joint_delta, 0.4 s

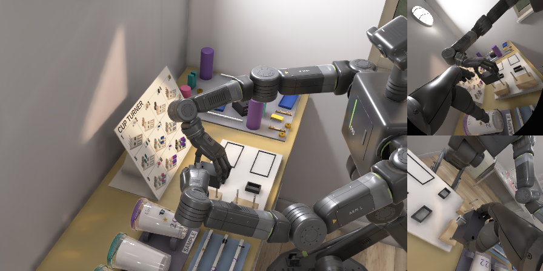R joints 91 -3 -88 29 123 -104 -124, 525 14 967, 5 15 -99, -93 38 1, 74, tips 16 4 125, 21 92 126, 4 93 125, -13 92 122, -28 89 109. L joints 70 20 -14 47 91 -108 -75, 571 181 1044, -3 -45 -89, 11 89 -45, 96, tips 15 12 123, 21 -106 124, 4 -106 125, -13 -107 122, -28 -104 102. Torso joints 295. Base. Camera 669 1136 2029, -8 -77 -63, -100 6 6

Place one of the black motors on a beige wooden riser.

R489497499492492505490485t500544492i500476500m500485498r501494500 B500500500
